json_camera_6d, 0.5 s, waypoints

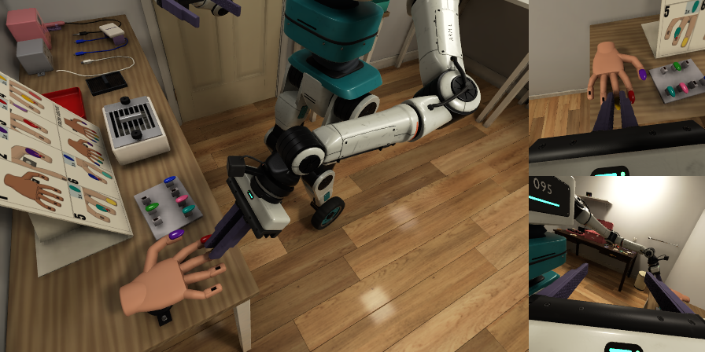R -119 -401 699, 74 60 -30, -65 51 -57, 128. L -96 140 545, -59 70 41, -46 -71 54, 13. Base. Camera 598, 3 -63 -77
{"right": {"position": [-0.119, -0.401, 0.699], "rotation": [0.187, -0.612, -0.769, -0.646, 0.513, -0.565], "gripper": 0.128}, "left": {"position": [-0.096, 0.140, 0.545], "rotation": [-0.666, -0.134, -0.734, -0.456, -0.706, 0.542], "gripper": 0.013}, "base": [0.000, 0.000, 0.000]}

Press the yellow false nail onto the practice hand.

{"right": {"position": [-0.119, -0.401, 0.699], "rotation": [0.187, -0.612, -0.769, -0.646, 0.513, -0.565], "gripper": 0.128}, "left": {"position": [-0.097, 0.140, 0.545], "rotation": [-0.666, -0.134, -0.734, -0.456, -0.706, 0.542], "gripper": 0.029}, "base": [0.000, 0.000, 0.000]}
